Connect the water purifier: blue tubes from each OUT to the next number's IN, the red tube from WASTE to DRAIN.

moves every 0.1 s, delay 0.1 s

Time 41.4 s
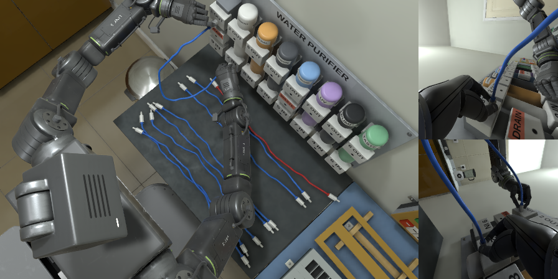C575 R515785386521560577452438562001t515530604i513551605m505538552r492536547l482535543e516749269 L501745403589546500463572559000t518467603i514447605m506462552r491464547l481465542e408742363

R501501499499500500500 L501500496495493505500
Re505499497 L501499495496493505500
Le491503495
hold
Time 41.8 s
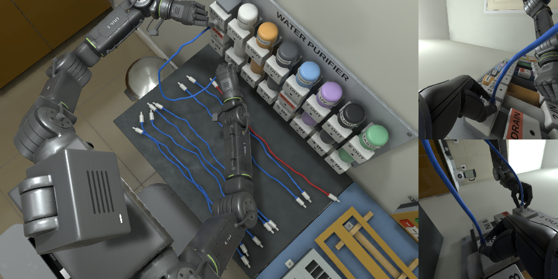C575 R515785386520561577452438562001t515530604i513551605m505538552r492536547l482535543e517749268 L501745402586551504455572554001t515468603i513447605m506462552r491464547l481465542e403743362

hold
Lt504470483
Rt504532482i506470483 L502500498
R500500497 L501499497499499501500
R498500496499501501500 L499499495
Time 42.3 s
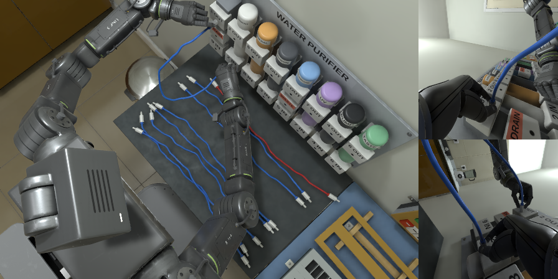C575 R515785386521561577452438562001t515530604i513551605m505538552r492536547l482535543e517749268 L500745402586551504455572553001t515468603i513447605m506462552r491464547l481465542e403743361

hold
R498500496500501501500
Lt506469482
Rt506531482i506470483
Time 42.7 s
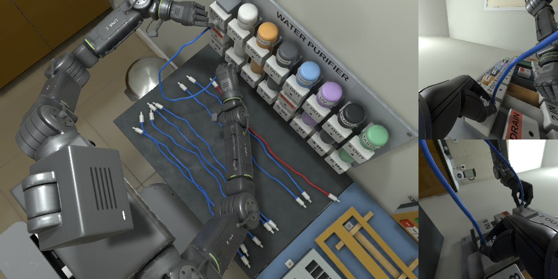C575 R515785386521561576453438562001t514530604i513551605m505538552r492536547l482535543e517750266 L500745401586551505454572552001t514468603i513447605m506462552r491464547l481465542e401744361

hold
R499499497t505525488i504476489 Lt505476488i504524490
Rt501509497i501491497 L500498497t501491497i501509498
Rt500499500i500501500 Lt500501500i500499500
R498496492t500499500i500501500 L495496496t500501500
R496492488t500499500i500502500 L489493496t500501500i500498500
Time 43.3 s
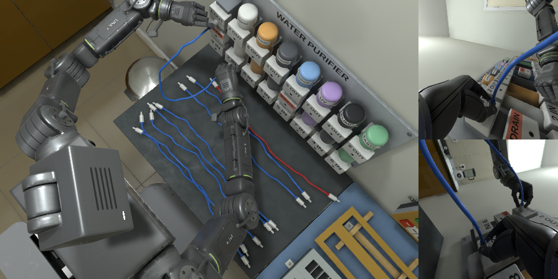C575 R515785385521561576453438563003t514529604i513552605m505538552r492536547l482535543e517750266 L500745401586551505454572552003t514470604i513446605m506462552r491464547l481465542e401744361

R495489484t500498500i500501500 L484490496t500501500i500498500
R494489485t500493500i500505500m500500501r500499501l500500501 L484490496
R496492489t499493500m500500502r500498503l501498502 L489493497t500506500m500501504r500500502l500500501
Rm500499507r500499505l500498504 Li500501500m500502506r500502505l501502504
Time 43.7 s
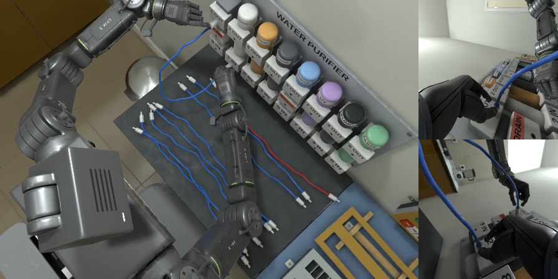C575 R513782381521561576453438563009t514524604i513556605m505538553r492535547l482535543e520752260 L495742400586551505454572552006t514472604i513444605m506462552r491464547l481465542e396742361

Rm500499507l500499503 Lt499505500i500501500m500501507r500501503l501501503
Rm500499506r500500502l500500502 L500499499m500500503r500502504l501502505
Rm500500504r500500502l500500501 Lm500500502r500502503l500500503
Rm500500502l500500501 Lt500498500i500502500m500499503r500501504l500501504
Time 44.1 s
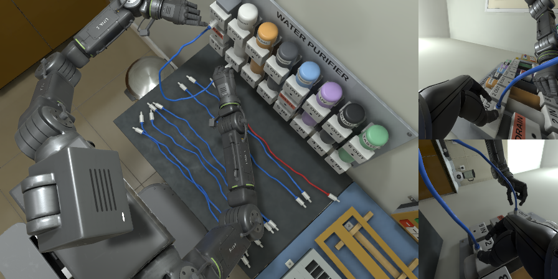C575 R513781380521561576453438563013t513521604i513558605m505536560r492534552l482533547e520753260 L495742401586552505454572552010t513477604i513444605m506464559r491466552l482467547e396742361

R498498495501501499500i499500500r500500502l500500501 L496498497500498500500t500496500i500504500
R497496492501502498500m500500501r500500502l501500501 L493496496501496499500
R494494488502503496500l501500501 L487495495502493498500t500497500i500504500
R492492484503504495500l500500501 L482493494502491497500t499497500i500504500
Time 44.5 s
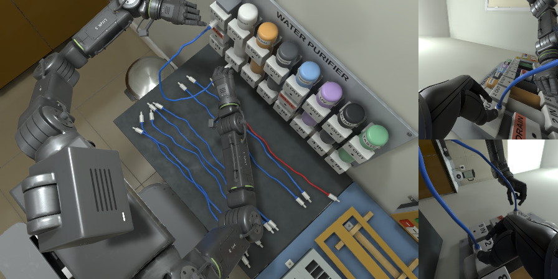C575 R512781379522561576453438563014t513521604i513558605m505536562r492534554l482533548e520754258 L494742400586551506453572551006t513474604i513447605m506463562r491467555l482467550e394742360

R489491478504505493500r500500501l500500502 L475492493503488497500i500504500
R487490473504507493500 L469492493503485497500t500497500i501504500
R485490469503509494500 L461494493502482498500t500497500
R484492465501511495500 L455498494501480498500i501503499e458504462
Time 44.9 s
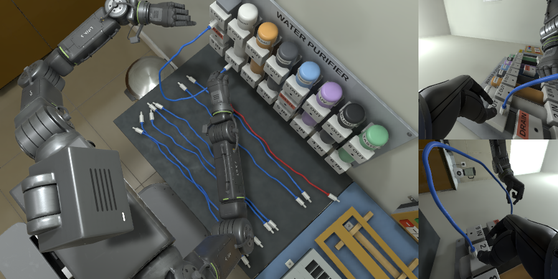C575 R509778373531556577452439563014t513521604i512558605m505536562r492534555l482533550e514760250 L486739399585548520449572547001t512471604i513452605m506463562r491466555l482467550e383743354

R487494462497513496500 L454504493501478499500t501493498i501507497m500500498r500499498l501500498e461505457
R492498459494515497500e457517467 L458510492501478501500t500501500i499500500m500500501r500500501l501500500e466505454
R502501457490515497500e464512468 L464518489501478503500t500497499i500502499m500501500r501500500e470502455
R510505455488516497500e472508470 L470525487500478504500t501494498i501506498m500500498r500500498l500499499e474499457
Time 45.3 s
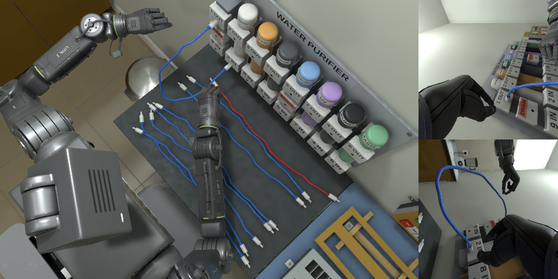C575 R505776360545556570459443571014t513521604i512558605m505536562r492534555l482533550e501768238 L469740398578547542439572533000t513467603i514456604m506463561r491466554l482467549e368744339

R516508455485515496500e483505473 L476530484500479505500t501491497i502509497m500500497l500500498
R520509456484515496500 L481532483500479506500
R523510456483515497500 L484533482501480506500t500500501i499500500m500500497r500500498l501500498
R524510457483515497500e499500482 L485534482501481506500t500503501i499497501m500500503r500500503l500500502
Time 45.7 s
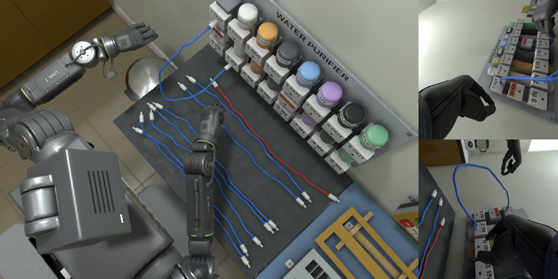C575 R510779343558564550471458586014t513521604i512558605m505536562r492534555l482533550e493770228 L459750394561551560428568515000t513466603i515458604m506463559r492466553l482467548e359743326

R524511457482515497500e502499484 L485535482500481506500t500499500i499500500m500500502r500500502l500500501
R524511457482515497500 L486535481500481507500t500501500i499497501m499500504r500500503l500500502
R526512457482515497500 L486535481500481507500l500500501
R527512457483515497500 L487536481500481508500
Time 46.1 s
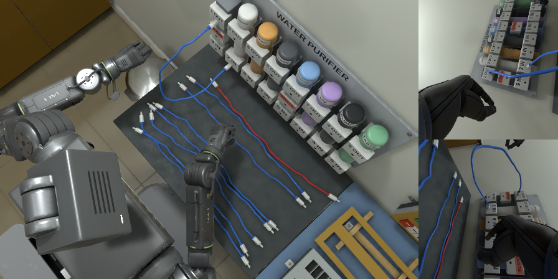C575 R518783327567570525487478597014t513521604i512558605m505536562r492534555l482533550e493770221 L453763388541554573422562498000t513467604i514456605m505463561r492466554l482467549e354740319

R530514457485517497500 L489537479499481509500
R532515456487518497500 L492538476497481511500e508513488
R535517458490519497500 L495538474496482513500e512517489
R536518460494520497500 L499537473495483514500e517521487
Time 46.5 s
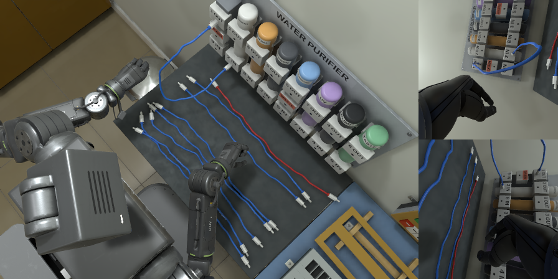C575 R530788309572569495509498600014t513521604i512558605m505536562r492534555l482533550e491770215 L448778381514559580418552476000t513468604i514454605m505463562r492466555l482467550e356744313

R538519464497520497500 L503536471493485516500
R539519466500521497500 L506534470492486516500
R539520469503520497500 L509533469491488517500
R539520472506520496500 L511531470491489517500
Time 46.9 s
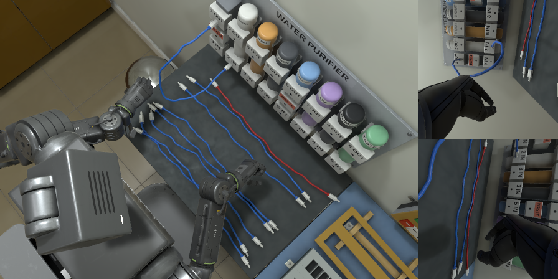C575 R541794297571567477530501595014t513521604i512558605m505536562r492534555l482533550e490769212 L448790372490564576416536459000t513468604i514454605m505463562r492466555l482467550e362751308

R540520474507520496500 L513531471490489517500
R540521475507520497500e505500504 L516531474490489517500
R540523478506520498500e513500509 L525532485490489516500
R539525483504520499500e516501515 L534530500491488514500
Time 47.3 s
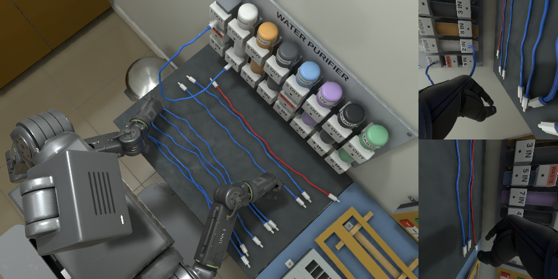C575 R557802285566566464555492583014t513521604i512558605m505536562r492534555l482533550e491769212 L452803360463567564419510443000t513468604i514454605m505463562r492466555l482467550e380763300

R533523492501516501500e520501520 L541524519494489509500
R524520500498511503500e522499521 L544517533497491504500
R515515506496507504500e519499520 L541511540499494501500
R510512507496505504500 L535507540500495499500
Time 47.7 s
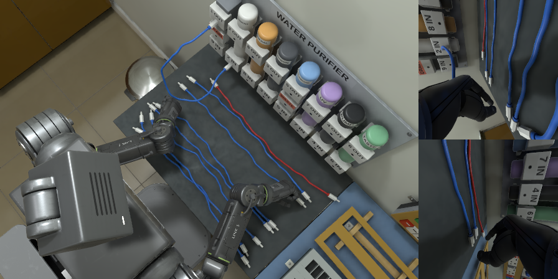C575 R568810282557567453569492572014t513521604i512558605m505536562r492534555l482533550e498769219 L466811367448566554426498432000t513468604i514454605m505463562r492466555l482467550e403770305

R506509506496503503500 L528505535501496498500
R504507505497502503500 L524503528501497498500
R503505503498502502500 L518502521
R503504502499502502500 L513501515500499499500
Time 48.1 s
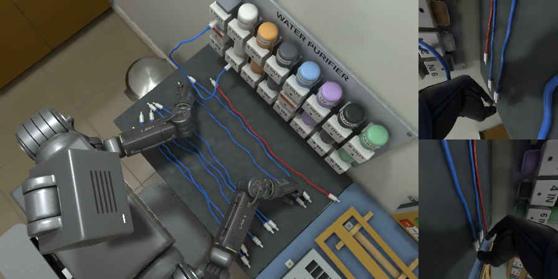C575 R570813284552567448572498569014t513521604i512558605m505536562r492534555l482533550e500769224 L475813378446566552430499429000t513468604i514454605m505463562r492466555l482467550e414771310

R501502501499501501500 L507500508
hold
L500499500
Lr500500501
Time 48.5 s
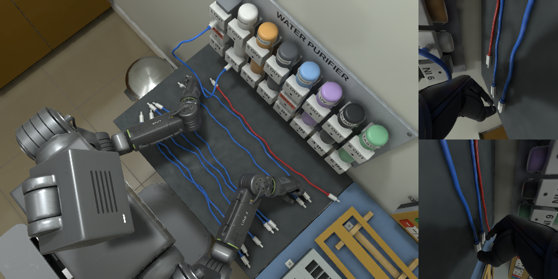C575 R571814285550567446573500568014t513521604i512558605m505536562r492534555l482533550e501769226 L479814382446567552430499428000t513468604i514454605m505463562r492466555l482467550e418770313

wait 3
R500500500 L499500500
hold
hold
R499499500 L500499500r500500499
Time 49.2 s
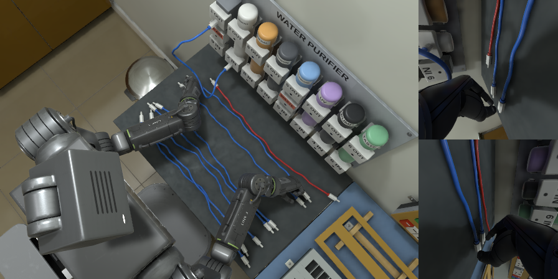C575 R571815285550567446573500568014t513521604i512558605m505536562r492534555l482533550e501769226 L479814382446567552430499428000t513468604i514454605m505463562r492466556l482467550e418770313

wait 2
Lr499500500
R500502500 Lt500506501i499493500
R500506500 Lt500511501i499488500
R500509500
R500511500
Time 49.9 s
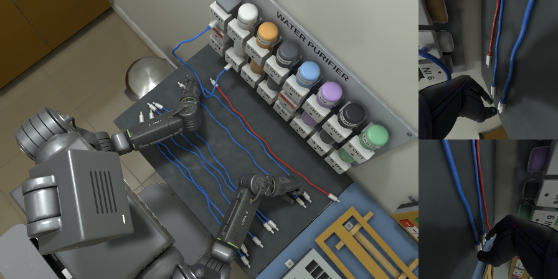C575 R571816285550567446573500568014t513521604i512558605m505536562r492534555l482533550e501769227 L479814382446567552430499428008t513475605i513446605m505463562r491466555l482467550e418770313

R500510500
R500508500
R498505499 L499500499r501499500
R495503496 L499501499
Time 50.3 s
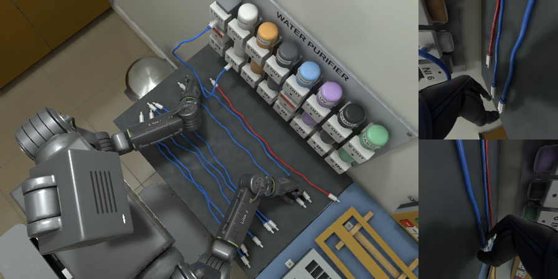C575 R571819286551567446573500568014t513521604i512558605m505536562r492534555l482533550e501769228 L479814382446567552430499428014t513479605i513442605m505463562r491466555l482467550e418770313

R492501493 L499502499
R491499491 L500503499
R492499492 L500505499
R495498495 L500507499500500499500
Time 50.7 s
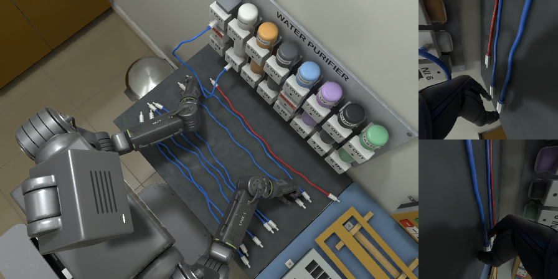C575 R569820284551567446573500568014t513521604i512558605m505536562r492534555l482533550e499769226 L479815382446567552430499428014t513479605i513442605m505463562r492466555l482467550e418770313

R498494498 L500508500r500501500
R500488500 L500508500
R504484500 L500508500
R510484498 L500507499
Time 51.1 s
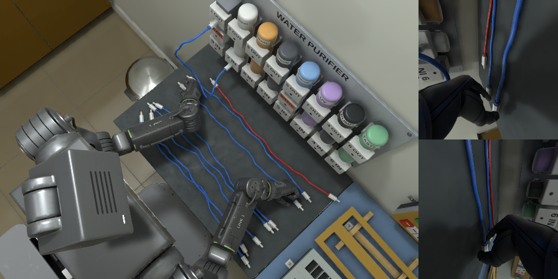C575 R568818283551567446573500568014t513521604i512558605m505536562r492534555l482533550e499770224 L479818382447567552430500428014t513479605i513442605m505463562r492466555l482467550e419770314

R512488498 L500504499
hold
hold
Lr499500501
